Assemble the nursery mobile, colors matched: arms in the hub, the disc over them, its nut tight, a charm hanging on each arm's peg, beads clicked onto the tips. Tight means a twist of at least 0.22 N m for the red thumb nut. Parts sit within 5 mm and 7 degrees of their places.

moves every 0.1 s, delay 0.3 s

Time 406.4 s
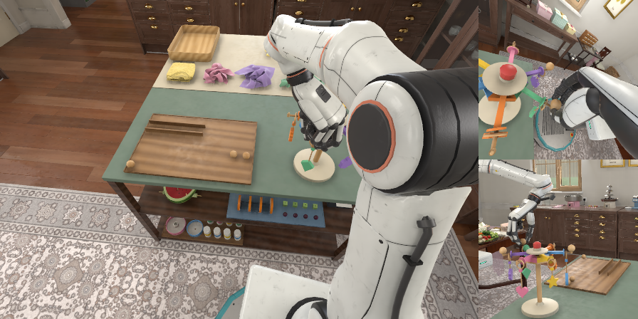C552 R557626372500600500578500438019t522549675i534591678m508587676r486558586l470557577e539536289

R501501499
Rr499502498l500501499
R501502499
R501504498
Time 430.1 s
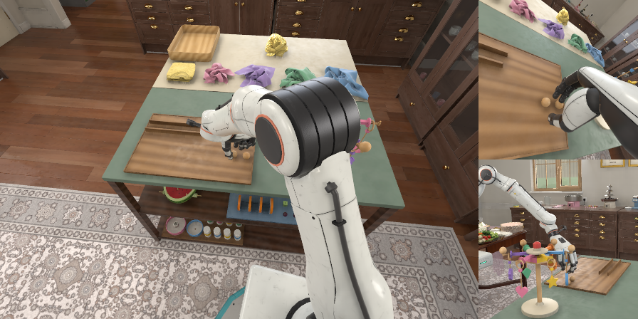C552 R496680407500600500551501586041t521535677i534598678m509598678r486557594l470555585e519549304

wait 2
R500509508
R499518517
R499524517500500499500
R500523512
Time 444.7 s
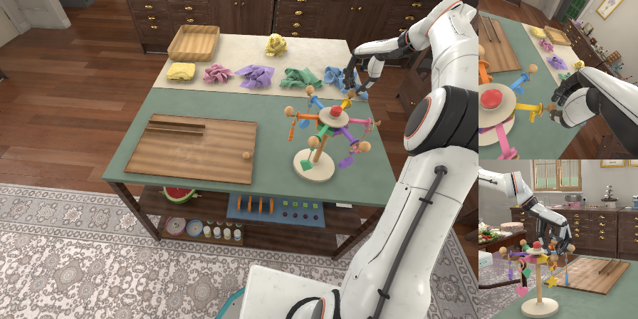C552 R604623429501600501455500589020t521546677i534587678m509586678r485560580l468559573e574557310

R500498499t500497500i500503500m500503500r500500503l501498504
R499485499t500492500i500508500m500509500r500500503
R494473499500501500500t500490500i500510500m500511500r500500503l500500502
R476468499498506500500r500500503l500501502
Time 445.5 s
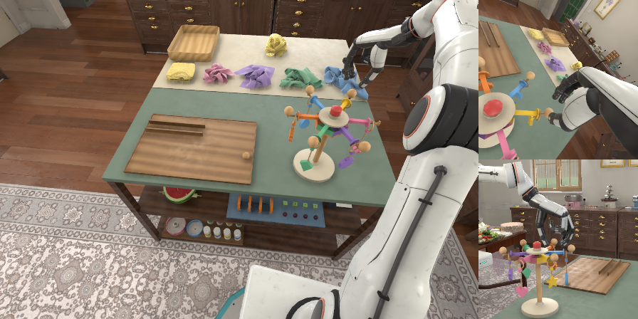C552 R599613429500600499458501591039t521536677i534596678m509597678r486557592l469555584e571555309

R437517503497512494500
R438523501499511493500
R441528499500510492500
R444533495500509492500
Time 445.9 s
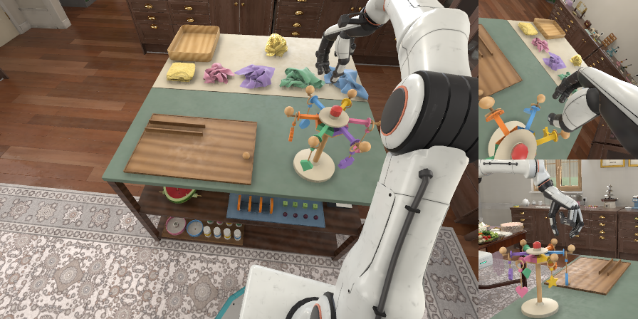C552 R578610431503600492474508596041t521536677i534597678m509598678r486557593l470555585e557547306

R447538491501509491500
R453541485503510492500
R457544479503510494500
R462547473504511497500
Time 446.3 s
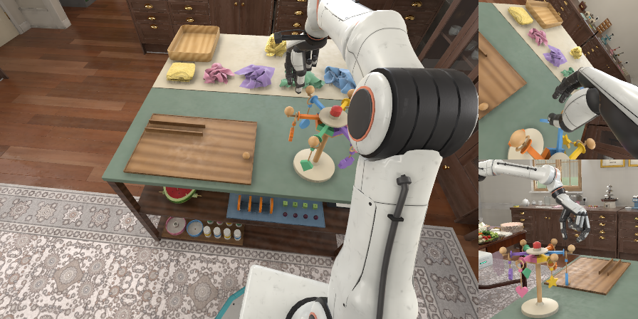C552 R549623432514598488494513599041t521536677i534597678m509598678r486557593l470555585e545544304

R467547469504513500500
R471546465505515503500
R474546464505517505500
R477544466506517507500
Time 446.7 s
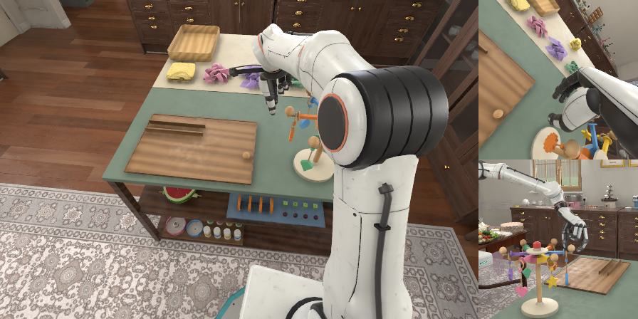C552 R530641425521597490510508599041t521536677i534597678m509598678r486557593l470555585e535543300

R479543469506517509500
R483542476505515509500
R488539485504512507500
R493531493502508505500
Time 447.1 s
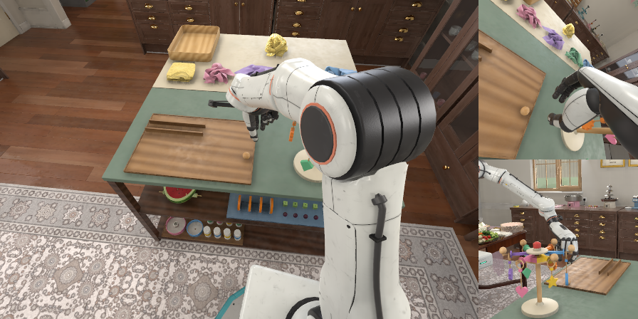C552 R518658412514599493530502595041t521536677i534597678m509598678r486557593l470555585e530541297

R495522498501504503500
R499511500
hold
R501500499
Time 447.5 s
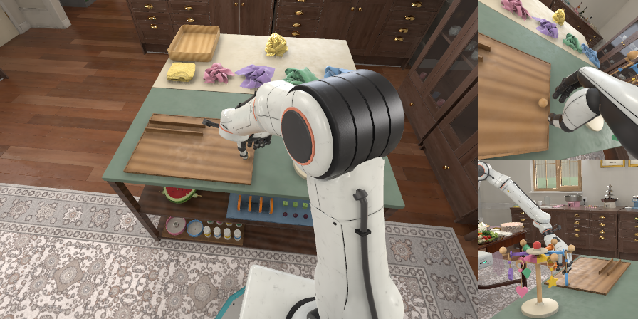C552 R510677404501600500549500587041t521535677i534597678m509598678r486557593l470555585e525544300

hold
hold
hold
hold
R502500499
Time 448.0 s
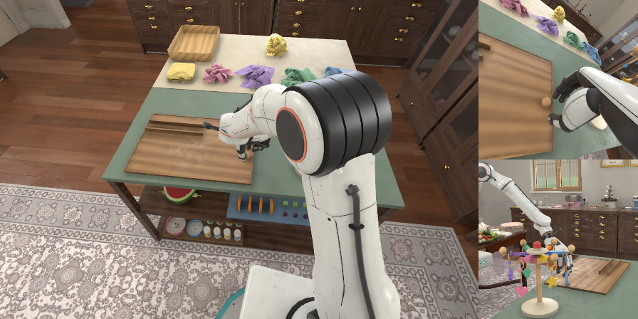C552 R510680404500600500550500586041t521535677i534597678m509598678r486557593l470555585e524546302

hold
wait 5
R500509508501500500500
R499518517
R499524518
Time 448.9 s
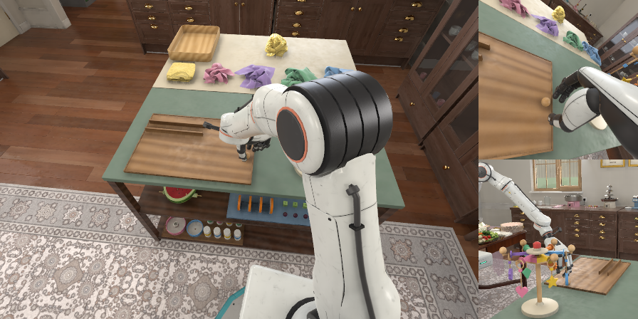C552 R510680404500600500550500586041t521535677i534597678m509598678r486557593l470555585e525545302

R499522512
R499520506
R500516502
R501509499
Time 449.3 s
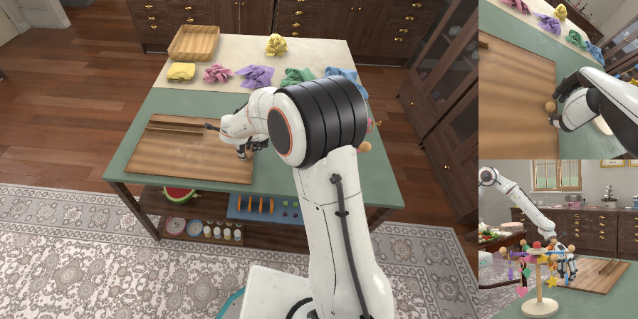C552 R509688410500600500550500586041t521535677i534597678m509598678r486557593l470555585e523551308

hold
R500503498
Rm500501502
Rt500504500i500497500m500500502
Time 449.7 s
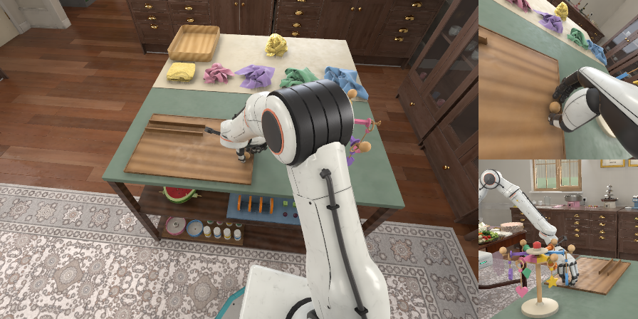C552 R509692412500600501550499586041t521535677i534597678m509597677r486557593l470555585e522555312

Rt500509500i500491500m500494501
Rt500506500i500493500
Rt500505499i499498499m500497499r500500499l501500499
Rt501513496i499495498m500494498r500501496l501501497
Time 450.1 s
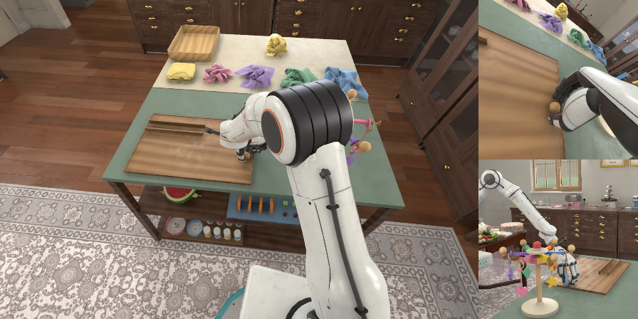C552 R509692412501600501550499586037t521538677i534595678m508596677r486557593l470555585e521555312

Rt502520494i499491497m500490497r500500496l501501496
Rt502519495i499489498r500500496l501501496
Rt502517495i498489497r500500496l501501497
Rr500500496l500501497
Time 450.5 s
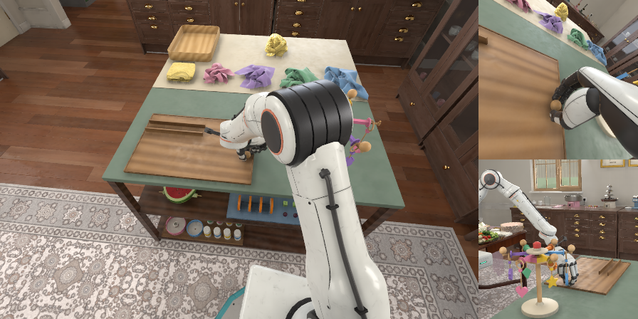C552 R509693412501600501550499586023t521546675i534591677m509590676r486557591l470556582e521555312

Rr500501496l500500497
Rr500501496l500501497
hold
R501499498r499501497l500501497
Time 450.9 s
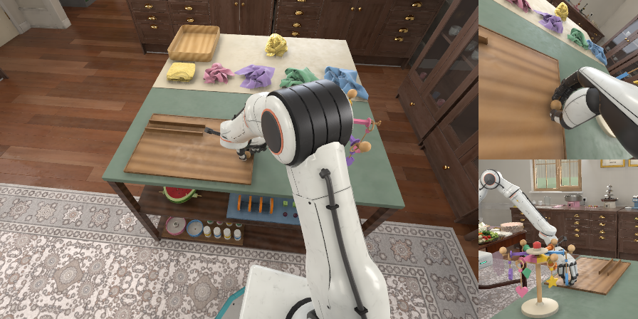C552 R509693412500600501550499586022t521546675i533590678m509589676r486557586l470557578e521555312

R501495498
R501486499r499502498l500501497
R501475499
R501463497499498500500
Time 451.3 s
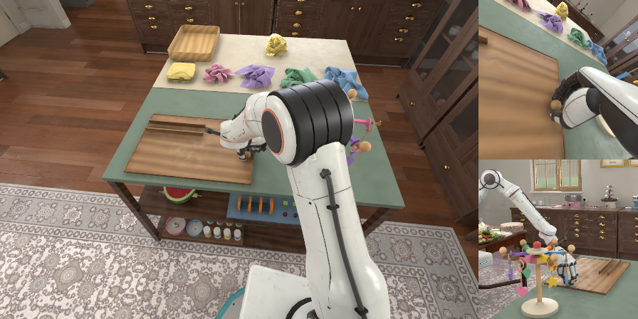C552 R509692411500600501550499586022t521546675i533590678m509589677r486558582l469559574e522555312

R502456494499496499500r500502499
R504451491499493497500
R507449488498489496500
R510450485498486495500
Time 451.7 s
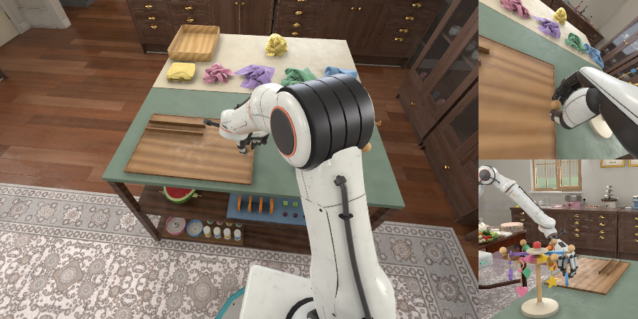C552 R509680411501600500549499587022t521546675i533590678m509589677r486560580l469559572e524549307

R512450483498485494500
R514451480499485493500
R517452479499485492500
R520455478499485492500
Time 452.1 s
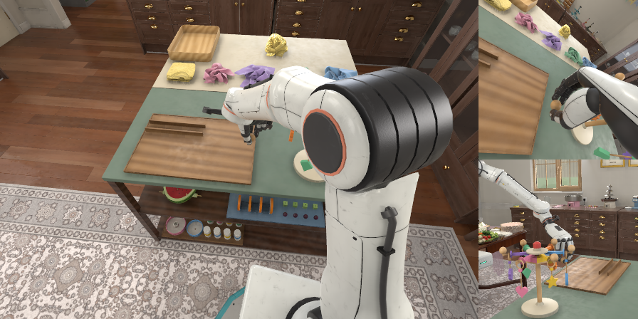C552 R513658406507600500533498594022t521546675i533590678m509589677r486561580l469559572e529539293

R523458477499485492500
R528460476500486491500
R532463476501488491500
R538469476502490491500
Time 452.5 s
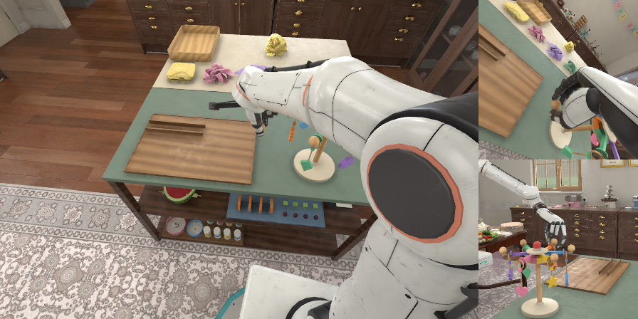C552 R521637397519598503511495599022t521546675i533590678m509589677r486561580l469559572e537531275

R542474477502492492500
R546481480501495493500
R549486484501499494500
R552492488501502496500
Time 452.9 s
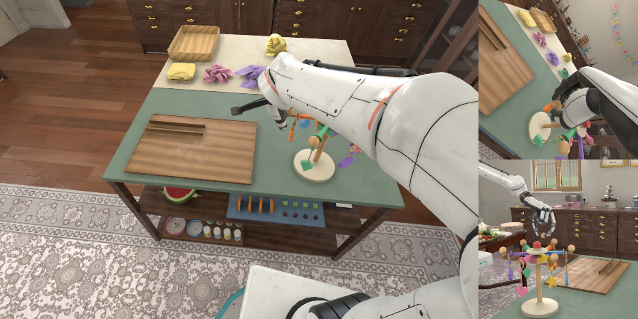C552 R535622388531595510492492599022t521546675i533590678m509589677r486561580l469559572e543528255

R554496491500505498500
R555499496500507500500
R555502500499509502500
R556503504499511503500
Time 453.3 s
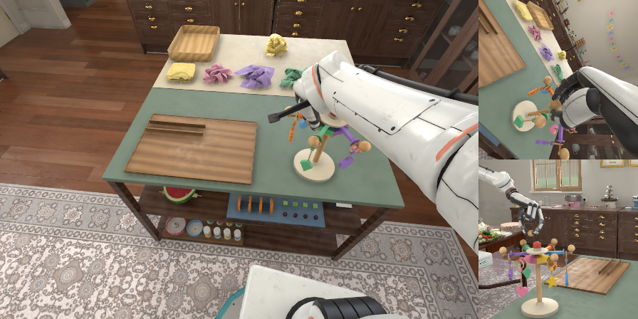C552 R557616381537592512490491599022t521546675i533590678m509589677r486561580l469559572e544529242

R555503508499513505500
R556502512499513508500
R555502515499513510500
R556501518500514511500
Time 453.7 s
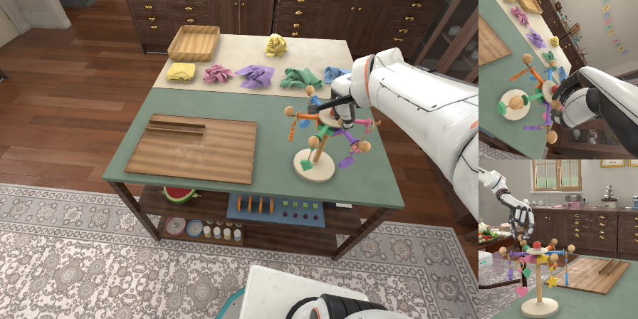C552 R581616381533594506505492600022t521546675i533590678m509589677r486561580l469559572e542529245

R553500520501513513500
R547504520501511513500
R538509519502508512500
R523514512502505508500
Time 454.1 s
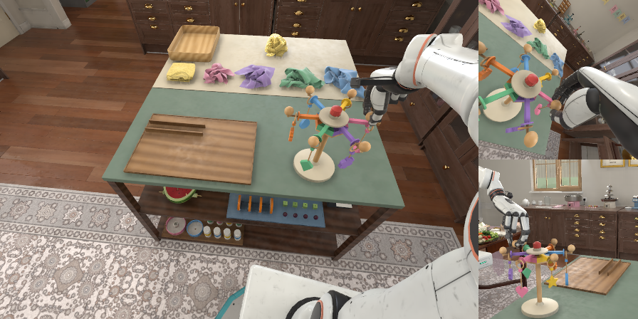C552 R601617386519598500523496597022t521546675i533590678m509589677r486561580l469559572e547529260

R510514505
R502509501501501500500
hold
hold
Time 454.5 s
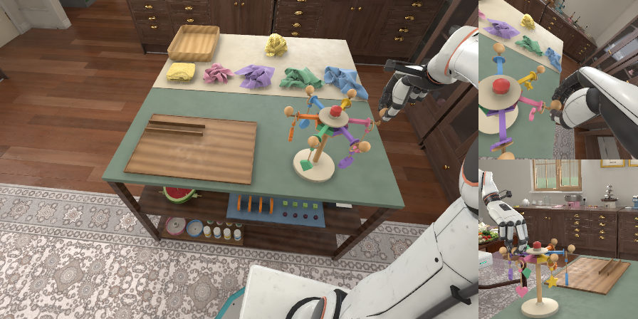C552 R616621393500600500536500593022t521546675i533590678m509589677r486561580l469559572e556532274

hold
R500501499
R499501499
R499502499
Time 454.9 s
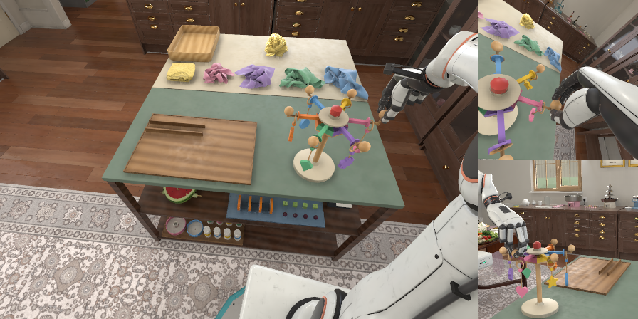C552 R617623394500600500536500593022t521546675i533590678m509589677r486561580l469559572e557532275

hold
hold
hold
Rt503527491i498484495m499488495l500500501
Rt503531488i498482494m499486494
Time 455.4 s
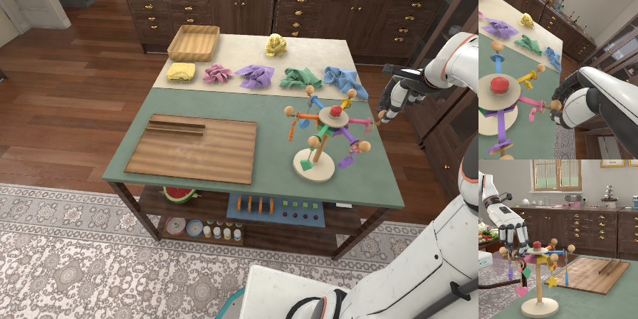C552 R617623394500600500536500593022t521546675i533590678m509589677r486561580l469559572e557532275

Rt503533488i497480494m499485494
Rm500485494l501500500
Ri497481493
hold
Rt504531488i497482493
Rt504530489i497483494m499487495
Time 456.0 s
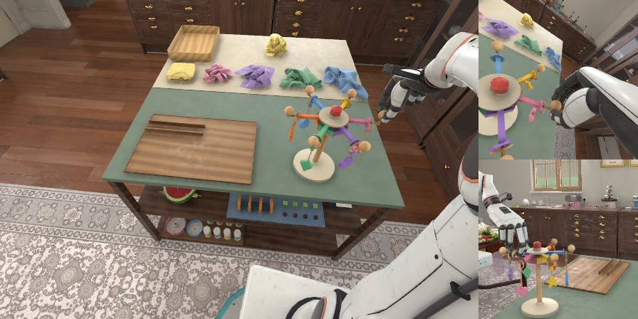C552 R617623394500600500536500593021t521547676i534589678m508588676r486561580l469560572e557532275

hold
hold
hold
R499503499
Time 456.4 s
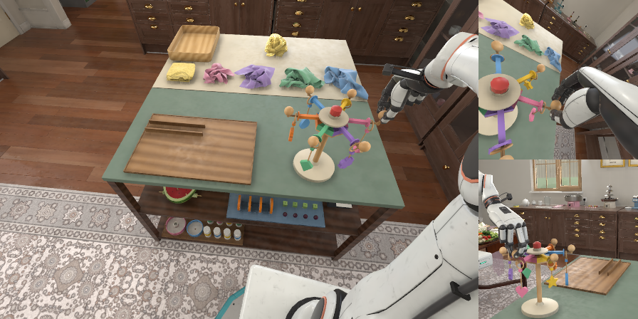C552 R617623394500600500536500593021t521546676i534589677m508588677r486562580l469560572e557532275

R498506500
R499508500
R501507500
R502506500
R502505500
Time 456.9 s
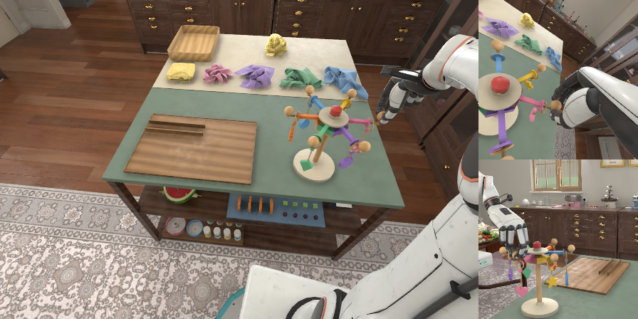C552 R616625394500600500536500593021t521546676i534589677m508588677r486562580l469560572e557532276

R501504500
R500503499
hold
hold
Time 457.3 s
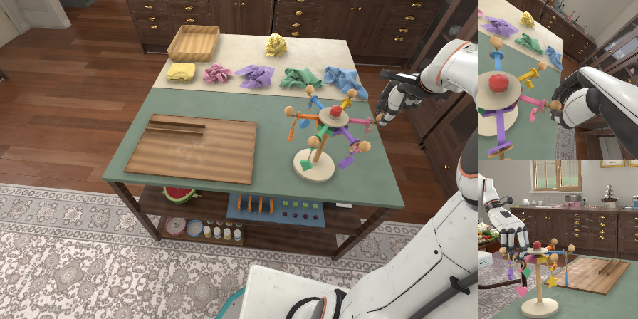C552 R617627395500600500536500593021t521546676i534589677m508588677r486562580l469560572e558533277

hold
hold
hold
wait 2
Rt502515496i499491498m500494498
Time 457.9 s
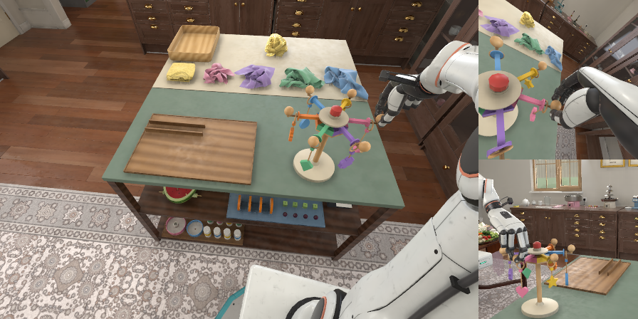C552 R617627395500600500536500593021t521546676i534589677m508588677r486562580l469560572e558533277

R500501499t500501500i500499500m500499500
R500500499t500499500i500501500m500501500
R500498499
R499497499
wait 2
R500500499
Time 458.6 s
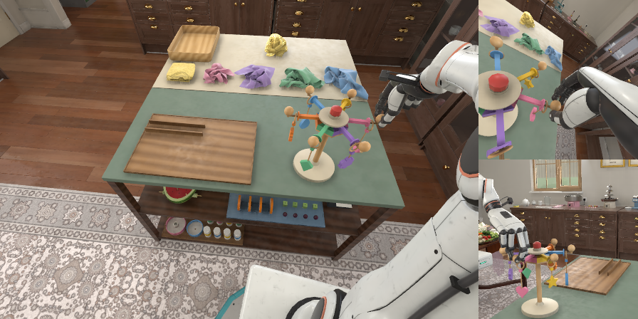C552 R617627395500600500536500593025t521544676i534590678m508590677r486562580l469560572e558533277

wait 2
Rt500502499i499499499m500500499
R500500498
Rr501500500l499500500
Rt500499500i500501500m501502501r500496514l501496512
Rt500503500i500499500m501501501r500496513l502496511
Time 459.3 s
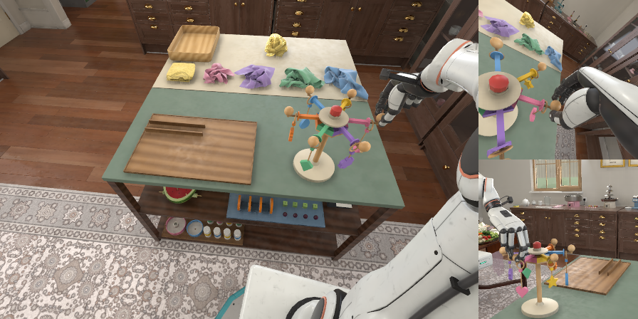C552 R617626395500600500536500593025t521544676i534591678m508590677r486562580l469560572e558533277

Rt501507499i500497500m500498500r499498505l502499505
Rt501514497i499494499m500494498r500500496l501501497
Rt502524492i498488496m500489496
Rt504532487i497482494m499485493r500501496l500501497
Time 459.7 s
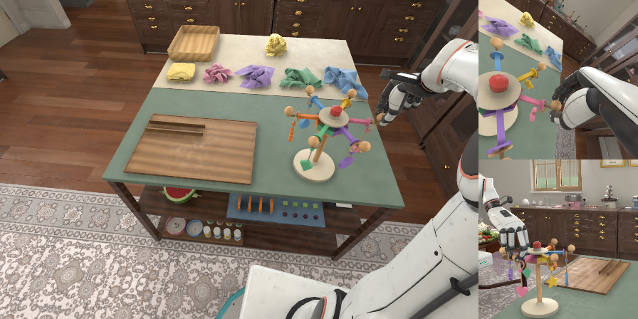C552 R617626394500600500536500593026t521544676i534592677m509591677r486557591l470556582e558533277

Rt504532487r500501496l500501497
Rt503532487i498481494m499484494r500501496l500501497
Ri498481494r500501496l500501497
Rr499501496l500501497
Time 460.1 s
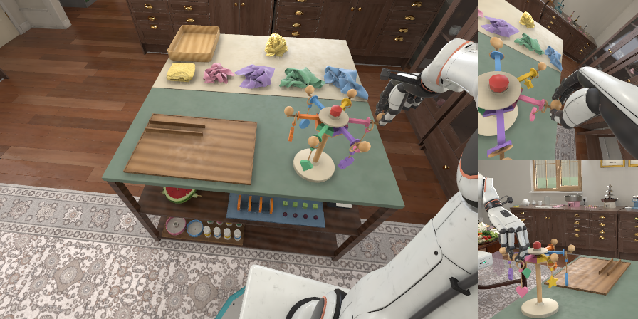C552 R617626394500600500536500593021t522548675i533591677m509590677r486558587l470557578e558533276

R500501499t503529489i497482494m500486494l500501497
R500502499t502522493i497486496m500490496r499501497l500501498
R499503499t502521493r500502498
R499504499
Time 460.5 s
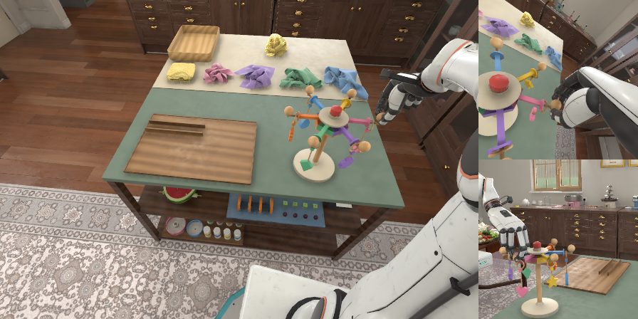C552 R617626394500600500536500593020t522548675i534591678m508589677r486559582l469558575e558533276

R500505499
R500505499
R500506499
R500508499t502526491i498485495m500489496
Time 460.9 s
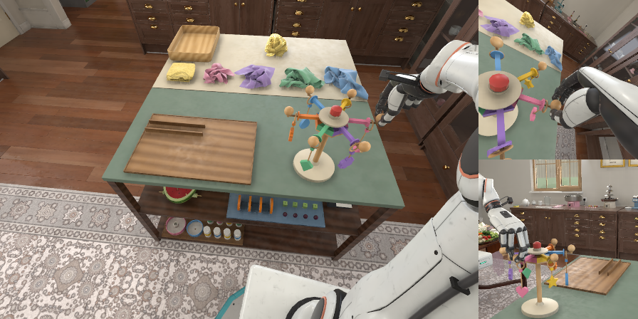C552 R617627394500600500536500593021t522547676i533591678m508589677r486561579l469559572e558533277

Rt502530489i498483495m500487495
Rt503533487i497481494m500486494
hold
R499507498
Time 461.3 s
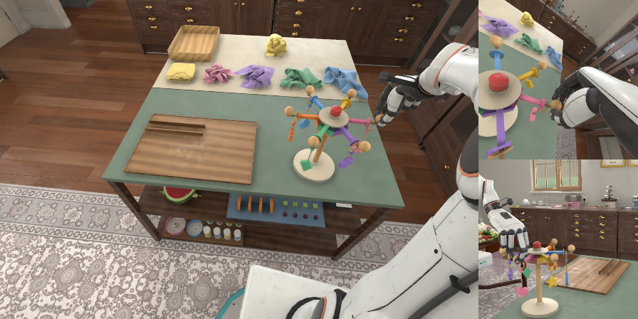C552 R617628395500600501536499593021t522547676i533590678m508589677r486561579l469559572e558533277

Rt502530489i498484495m500487495
R499503498t501523492i498487496m500491497
R499498498t500516495i498491497m500494498
R499495499t500511497i498493498m500496499
R500492499t499506499i499495499m500498500
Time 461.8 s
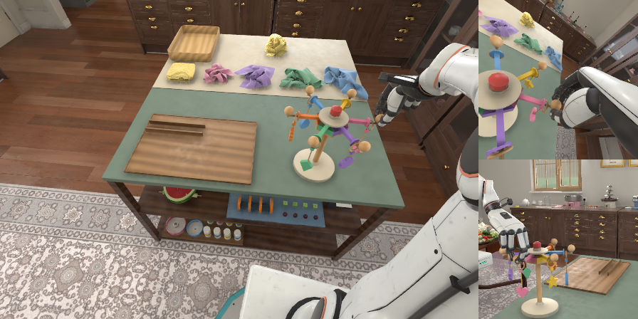C552 R617628395500600501536499593021t522548675i534590678m509589677r486561579l469559572e558533277

R500491499t499503499i500497499m500499500
R500491499t499503499m501500500
R500492499t500502499r500500501l501499501
R500493499i499498500r500500502l501499502
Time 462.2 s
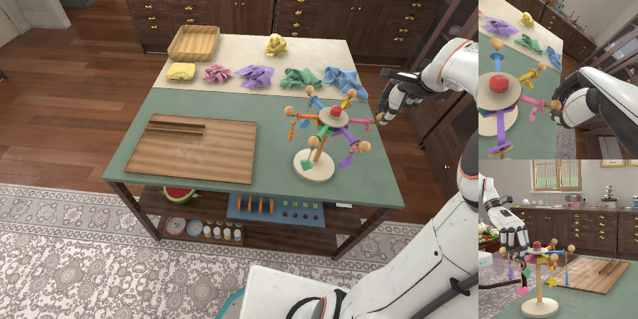C552 R617625394500600500536500593023t521546676i534591678m509590678r486561579l469559572e558533276

Rm499499500r500499503l501499503
Rr500499503
Rt501502500l501499502
Rr500500502
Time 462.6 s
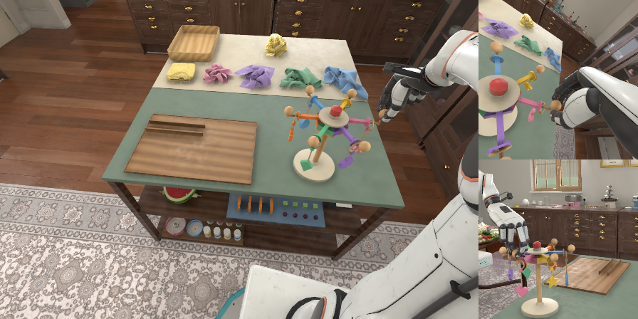C552 R617622395500600500536499593025t520545676i534591678m510591678r486560581l469559573e557532276

Rt501504499i500497499m500499499l501499502
Rt502510497i499495498m500496498l500500501
Rt502517495i499492497m500494497r499500499l500501499
Rt502517495i499491497m500493497r499501497l500501497
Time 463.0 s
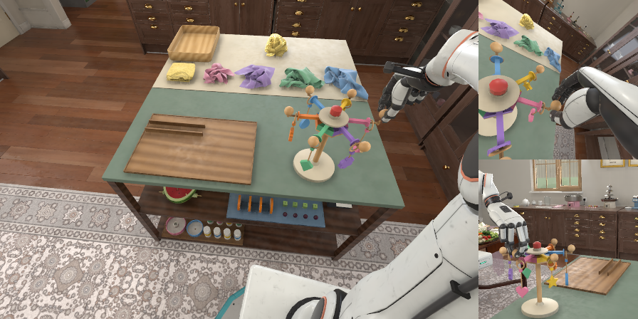C552 R617622395500600500536500593025t520545676i533591678m509591678r486559584l470557576e557532276

Rr500501496
Rr500501497l500501498
Rr500501498l500501498
hold
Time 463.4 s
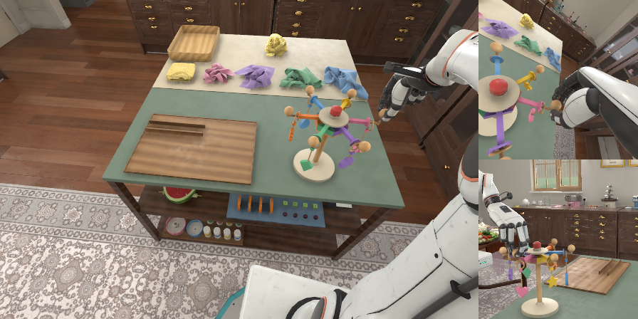C552 R617622395500600500536500593022t521547676i534590677m509590677r485560582l469558575e557532276

R499501498
R499503498
hold
hold
hold
